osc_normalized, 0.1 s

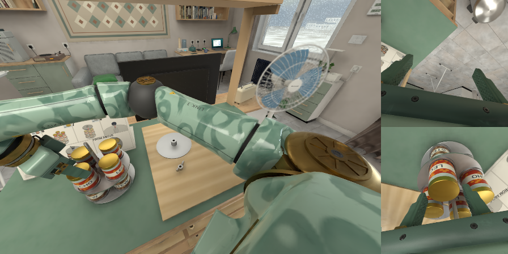R 543 -33 167, 6 -34 -94, 98 18 0, 65. L 443 315 309, 43 -1 -90, -1 100 -1, 110. Base. Head -52 39. Camera 161 -67 488, 48 -61 -63, -78 -62 0

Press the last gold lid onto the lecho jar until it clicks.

[0.001, 0.001, 0.024, 0.000, 0.000, 0.000, -0.18, 0.000, 0.000, 0.000, 0.000, 0.000, 0.000, -1.00, 0.000, 0.000, 0.000, 0.000, 0.000]
